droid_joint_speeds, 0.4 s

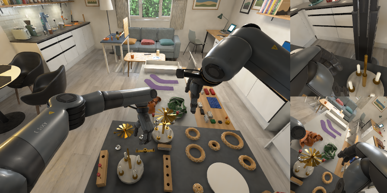R joints 66 57 -36 110 -121 96 -126, 539 -91 484, 0 0 -100, 100 0 0, 96, tips 17 -13 122, 29 106 123, 6 107 125, -18 107 121. L joints 74 33 -82 62 122 -92 -84, 521 114 208, -24 29 -93, 66 75 6, 39, tips 17 -19 124, 26 -75 124, 6 -74 124, -13 -40 67. Torso joints 844. Base. Camera 136 15 792, 78 14 -62, 17 -98 0

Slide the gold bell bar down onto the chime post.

[0.00, 0.00, 0.00, 0.00, 0.00, 0.00, 0.00, 0.00, 0.000, 0.000, 0.000, 0.000, 0.000, 0.000, 0.000, 0.000, 0.000, 0.000, 0.000, 0.000, -0.29, 0.28, 0.16, 0.11, 0.17, 0.80, 0.80, 0.59, 0.000, 0.000, 0.000, 0.000, 0.000, 0.000, 0.000, 0.000, 0.000, 0.000, 0.000, 0.000, 0.000, 0.000, 0.000, 0.000]
